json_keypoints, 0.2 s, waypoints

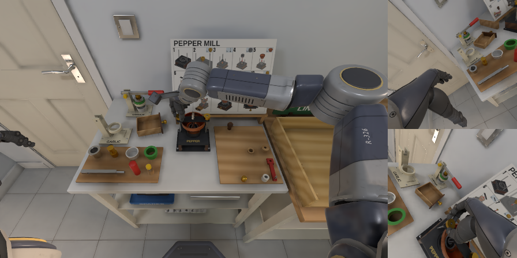R 547 58 153, -1 0 -100, 90 43 -1, 16, tips 11 30 124, 25 61 125, 6 62 125, -10 40 62, -21 40 56. L 327 479 197, 0 0 -100, -100 0 0, 96, tips 15 12 123, 21 -106 124, 4 -106 125, -13 -107 122, -28 -104 102. Base. Head 0 49. Camera 110 2 577, 66 0 -75, 0 -100 0
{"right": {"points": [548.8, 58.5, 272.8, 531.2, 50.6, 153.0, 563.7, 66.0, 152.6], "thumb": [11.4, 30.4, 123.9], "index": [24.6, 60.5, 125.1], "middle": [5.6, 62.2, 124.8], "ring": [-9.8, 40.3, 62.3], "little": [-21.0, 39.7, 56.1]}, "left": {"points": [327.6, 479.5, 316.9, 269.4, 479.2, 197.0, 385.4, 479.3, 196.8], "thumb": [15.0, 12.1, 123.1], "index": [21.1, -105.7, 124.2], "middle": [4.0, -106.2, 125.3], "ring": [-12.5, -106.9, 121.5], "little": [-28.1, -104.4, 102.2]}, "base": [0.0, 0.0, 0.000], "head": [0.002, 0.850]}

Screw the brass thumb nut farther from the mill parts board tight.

{"right": {"points": [550.0, 58.0, 273.2, 538.4, 54.5, 153.3, 558.7, 61.1, 153.0], "thumb": [18.8, 57.2, 114.0], "index": [21.2, 47.2, 120.4], "middle": [5.6, 49.8, 119.8], "ring": [-9.8, 40.3, 59.5], "little": [-20.3, 40.7, 54.6]}, "left": {"points": [328.2, 479.2, 316.8, 270.0, 479.0, 196.9, 386.0, 479.1, 196.8]}, "head": [0.005, 0.849]}
